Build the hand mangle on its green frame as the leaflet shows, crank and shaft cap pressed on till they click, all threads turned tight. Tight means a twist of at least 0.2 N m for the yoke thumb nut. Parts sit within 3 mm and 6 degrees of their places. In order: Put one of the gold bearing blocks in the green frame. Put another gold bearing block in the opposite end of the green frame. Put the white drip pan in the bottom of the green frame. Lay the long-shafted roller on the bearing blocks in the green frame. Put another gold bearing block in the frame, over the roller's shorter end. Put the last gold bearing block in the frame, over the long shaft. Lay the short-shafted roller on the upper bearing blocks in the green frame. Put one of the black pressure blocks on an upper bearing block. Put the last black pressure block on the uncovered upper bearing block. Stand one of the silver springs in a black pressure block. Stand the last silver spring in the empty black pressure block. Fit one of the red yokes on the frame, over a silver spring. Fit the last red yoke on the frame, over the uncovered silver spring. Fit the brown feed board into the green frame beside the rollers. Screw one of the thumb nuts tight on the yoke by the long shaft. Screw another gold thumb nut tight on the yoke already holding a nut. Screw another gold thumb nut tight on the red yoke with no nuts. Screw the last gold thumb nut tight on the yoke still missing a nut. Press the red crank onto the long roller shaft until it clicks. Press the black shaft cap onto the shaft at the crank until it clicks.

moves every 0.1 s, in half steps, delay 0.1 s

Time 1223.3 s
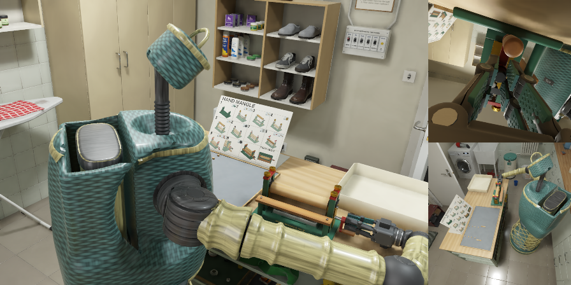C524 R636710546413500550450500413015e618668428

hold
hold
R499500502
R496500503
hold
R497500501500498500517
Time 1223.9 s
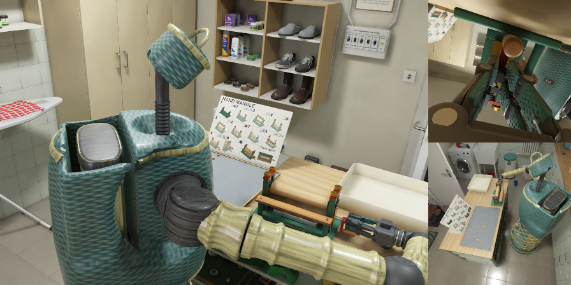C524 R636710546413500550450500413015e618667428

R497500501
hold
hold
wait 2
R522490489
R544478476
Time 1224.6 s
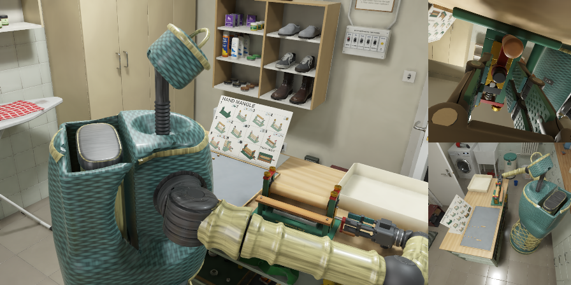C524 R636710546413500549451500413032e618667428

R554452469
R550426472e502470492
R540406480e500464487
R525404486e500458487
R518420491500500500500e499464488
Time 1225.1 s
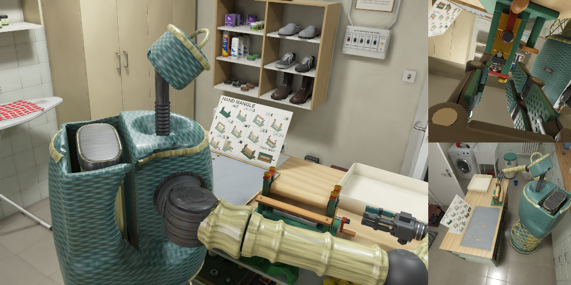C524 R648692539413500549451500413032e619658426

R512444495
R505474498
hold
hold
hold
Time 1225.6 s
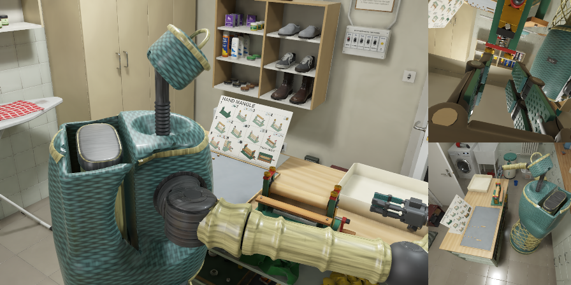C524 R651682538413500549451500413032e619655426

hold
hold
hold
hold
hold
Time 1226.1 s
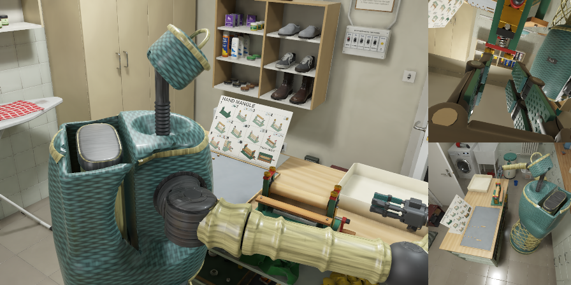C524 R651682538413500549451500413032e619655426

hold
hold
hold
hold
hold
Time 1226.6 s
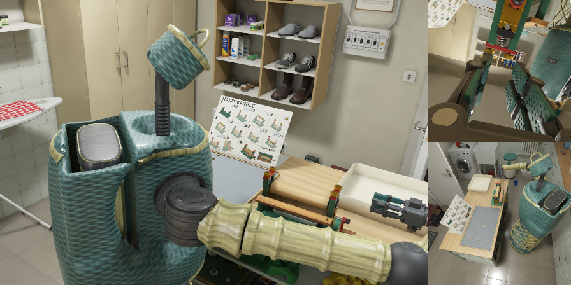C524 R651682538413500549451500413032e619655426

done
